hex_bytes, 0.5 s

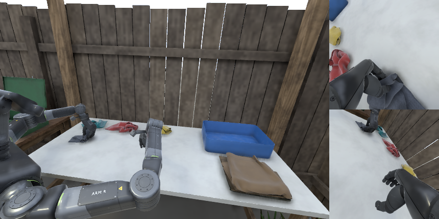R -97 528 743, 0 100 0, -45 0 89, 58, tips 15 10 124, 21 83 125, 4 83 125, -13 83 122, -28 86 109. L -558 613 992, -35 94 4, -93 -35 10, 9, tips 15 -27 126, 20 -51 126, 5 -51 126, -13 -48 123, -27 -49 109. Base. Camera 641, 1 35 94, 100 -4 0

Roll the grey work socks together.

8038047FF80080080064F8008008008008008008008008008008008008008008008118F3743C068147F3FF8800800800800800800800800800800800800800800800800800800
